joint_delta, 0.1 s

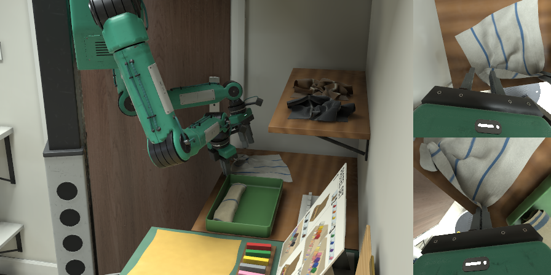R joints 17 14 -65 91 14 -71 37, 418 27 821, 22 17 -96, 46 -88 -5, 2. L joints 1 -4 -1 96 5 -81 -40, 525 181 868, 27 -17 -95, -64 -77 -4, 35. Torso joints 882. Base. Camera 113 -1744 1629, 12 93 -35, 99 -13 -1

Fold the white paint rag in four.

R500500500500500500500498 L518492505505497489512500 B500500500
